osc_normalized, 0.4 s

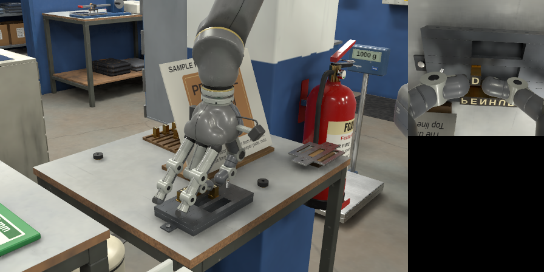R 492 -30 42, 2 -2 -100, 58 81 -1, 13, tips 0 -19 158, 30 119 162, 0 17 160, -30 119 162. Base. Camera 418 760 446, 11 -93 -35, -99 -12 1

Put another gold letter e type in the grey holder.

[0.054, 0.006, 0.137, 0.000, 0.000, 0.000, 0.83, 0.000, 0.000, 0.000, 0.000, 0.006, -0.004, 0.000, 0.000, 0.000, 0.000, 0.013, -0.011, 0.000, 0.000, 0.000]
